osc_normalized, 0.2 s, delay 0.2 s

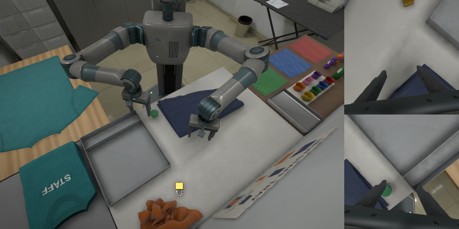R 568 -116 912, 0 0 -100, -20 -98 0, 92. L 693 211 911, 0 0 -100, -12 -99 0, 92. Base. Camera 1063 87 1715, -52 -3 -85, -7 100 1

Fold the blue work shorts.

[-0.129, 0.187, -0.006, -0.002, -0.002, 0.121, -0.23, -0.098, 0.061, -0.010, 0.001, -0.002, 0.111, -0.15, 0.000, 0.000, 0.000]
